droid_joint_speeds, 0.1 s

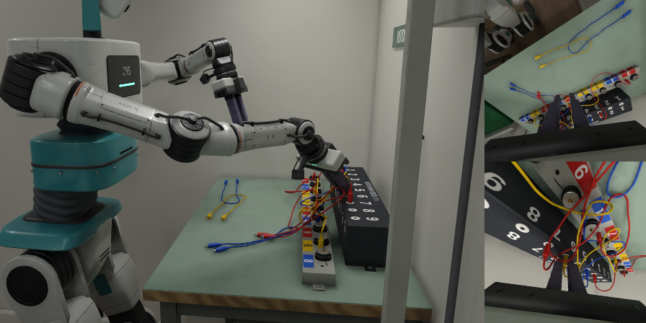R joints 67 -11 -63 38 53 -43 -2, 690 161 900, 52 51 -69, -70 71 -1, 11. L joints 83 79 -67 132 89 -87 33, 395 287 1030, 32 -11 -94, 35 94 1, 22. Torso joints 377. Base. Camera 551 -1053 1251, -12 97 -22, 99 12 1

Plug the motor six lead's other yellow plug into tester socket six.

[0.01, 0.10, -0.02, 0.29, -0.12, -0.09, 0.20, 1.00, 0.01, 0.02, 0.01, 0.04, 0.01, -0.01, 0.03, 0.83, 0.001, 0.000, 0.000, 0.00]
